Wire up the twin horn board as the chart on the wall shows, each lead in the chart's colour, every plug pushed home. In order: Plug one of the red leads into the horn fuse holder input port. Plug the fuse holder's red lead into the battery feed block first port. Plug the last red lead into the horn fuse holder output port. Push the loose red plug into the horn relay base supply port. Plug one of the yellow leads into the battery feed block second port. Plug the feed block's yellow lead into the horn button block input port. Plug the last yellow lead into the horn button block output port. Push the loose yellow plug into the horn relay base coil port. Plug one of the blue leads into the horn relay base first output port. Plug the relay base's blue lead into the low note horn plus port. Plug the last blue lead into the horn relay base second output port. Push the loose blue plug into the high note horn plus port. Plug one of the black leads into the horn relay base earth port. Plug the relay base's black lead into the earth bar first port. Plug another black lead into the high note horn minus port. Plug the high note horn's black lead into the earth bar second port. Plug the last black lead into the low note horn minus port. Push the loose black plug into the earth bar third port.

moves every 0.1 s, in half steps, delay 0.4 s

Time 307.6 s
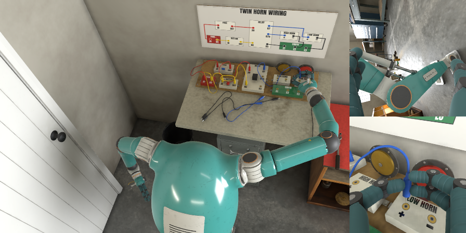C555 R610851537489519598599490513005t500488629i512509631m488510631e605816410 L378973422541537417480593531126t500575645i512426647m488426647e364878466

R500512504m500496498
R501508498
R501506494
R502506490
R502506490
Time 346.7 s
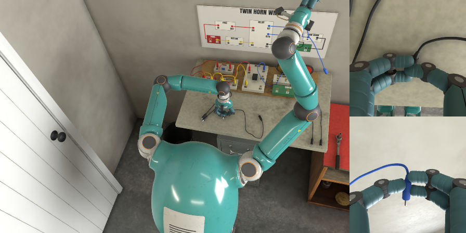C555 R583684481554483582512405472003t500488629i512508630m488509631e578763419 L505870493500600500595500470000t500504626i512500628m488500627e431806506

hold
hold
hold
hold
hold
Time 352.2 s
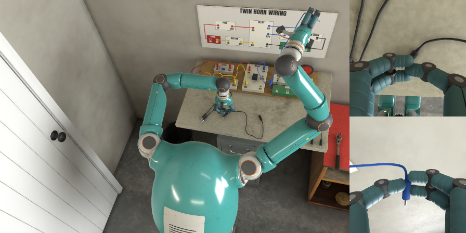C555 R585707474549491587520404479003t500488629i512509630m488509632e594779407 L504861493500600499596500471000t500505628i512499629m488499629e429801505

R502620475486478511500e498560355 L386442465457452514500t500501501i500499501m500499501e387488494
R501620483490478509500e481556359 L377456468453454517500m500499501
R499618493491478505500 L373470470453458517500t500501500i500499500
R496618505494480504500 L366488472452462516500
R490616518496480500500m500492496 L365506469452464516500
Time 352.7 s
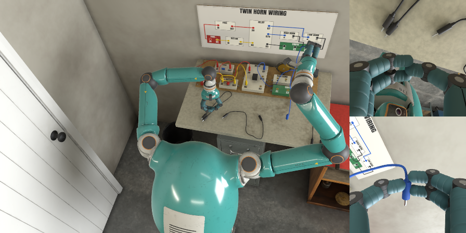C555 R585739466529508595534406498004t500488629i512509630m488509632e600795375 L482845485497595469600505507000t500505628i512498629m488498629e406797505

R486610537500480496500 L366526467451466518500t500499500
R482604556501482492500e494514484 L369542464450468519500
R478590571503482488500e511500516 L381558467450468519500
R475582583504482486500 L389572469450466519500
R472578595503482484500 L399590471449464521500i500501500
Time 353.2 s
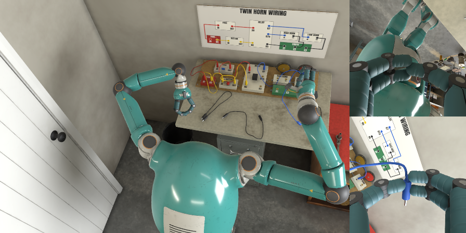C555 R584771467511514598536407509004t500488629i512509630m488509632e593806350 L448840476503574433589529535000t500507628i512497630m488498630e371803494

R471572601503482484500 L412604477453462523500
R475566602502484486500 L427618483459464524500
R475566602501482487500 L437626485465466526500e493538501
R475564601499482488500 L446628483471470527500e502544514
R477566597497480488500 L453628482478472525500
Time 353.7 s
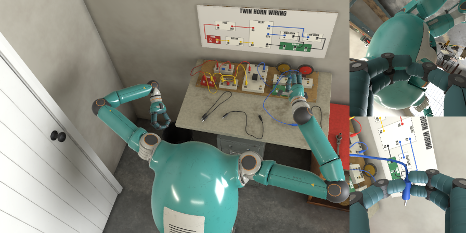C555 R577793489497510599523403511004t500488629i512509630m488509632e598803362 L419858467519538409568561540000t500506629i512497630m488497630e351810477

R480566594496480489500 L456630476484476526500
R481568592494478493500 L456630472486480527500
R479574591493476495500 L458626466489482526500
R480578590491476500500 L460622461491486525500
R483578584483478519500e480502605 L461618454493488525500e516572503
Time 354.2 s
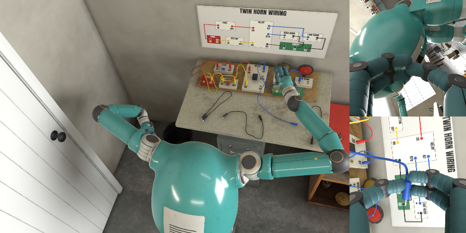C555 R570811516480513597509402515004t500488629i512509630m488509632e604800390 L404891463541518411540585535000t500506629i512497630m488497630e351824479

R487570575474484539500e468482602 L461618450496490524500
R491552560469492552500 L461618444498492525500
R492546542463498558500 L462616437498496525500
R495532531462502557500 L463608436500498524500
R496530524463504554500 L464606434503500523500
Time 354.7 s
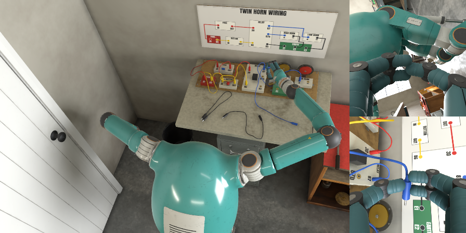C555 R564831539459520589512405527004t500488629i512509630m488509632e600802418 L394924453550519415514594530000t500506629i512497630m488497630e355844481

R497530523461504555500 L466606428503500523500
R497532523458506556500 L469604427503502523500
R496528520459510554500 L471590431504504521500
R495528515462514551500 L477572442506506516500
R496526509469514541500 L487544466504504511500
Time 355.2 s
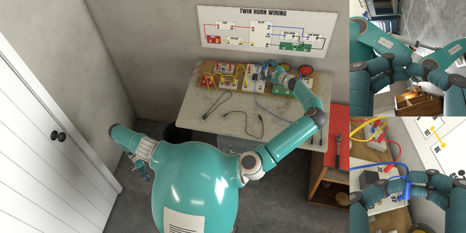C555 R562842549446524581554436555004t500488629i512509630m488509632e592800434 L384954436548529417493596529000t500506629i512497630m488497630e360866473

R498520505478510530500
R498510504488506517500
R499504502
hold
L500500500
